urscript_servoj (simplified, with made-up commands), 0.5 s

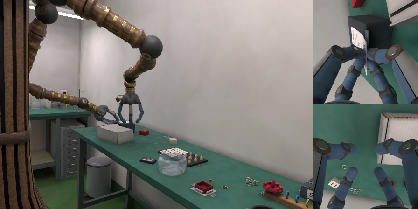R joints 24 66 -113 100 57 -76 19, 554 1 976, 6 -5 -100, 40 92 -2, 58, tips 0 -39 179, 38 0 179, 0 39 179, -38 0 179. L joints -29 -27 30 99 45 -17 10, 581 326 907, 87 -13 -47, -43 -65 -62, 4, tips 0 12 177, 12 0 177, 1 -11 178, -11 0 177. Torso joints 618. Base. Camera -51 -1320 1270, 51 85 -12, 86 -51 6
right: servoj([0.4237, 1.1490, -1.9770, 1.7374, 0.9992, -1.3199, 0.3331])
right: rq_move(180)
right: set_thumb([0.000, -0.039, 0.179])
right: set_index([0.038, 0.000, 0.179])
right: set_middle([0.000, 0.039, 0.179])
right: set_ring([-0.038, 0.000, 0.179])
left: servoj([-0.5021, -0.4695, 0.5193, 1.7347, 0.7881, -0.2917, 0.1659])
left: rq_move(250)
left: set_thumb([0.000, 0.012, 0.177])
left: set_index([0.012, 0.000, 0.177])
left: set_middle([0.001, -0.011, 0.178])
left: set_ring([-0.011, 0.000, 0.177])
set_torso([0.618])
set_base([0.000, 0.000, 0.0000])

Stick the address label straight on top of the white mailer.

right: rq_move(179)
right: set_index([0.039, 0.000, 0.179])
left: servoj([-0.3707, -0.4992, 0.4728, 1.9407, 0.6796, -0.4574, 0.2600])
left: rq_move(255)
left: set_thumb([0.000, 0.009, 0.175])
left: set_index([0.007, 0.000, 0.174])
left: set_middle([0.001, -0.004, 0.174])
left: set_ring([-0.006, 0.000, 0.174])
set_base([0.000, 0.000, -0.0002])
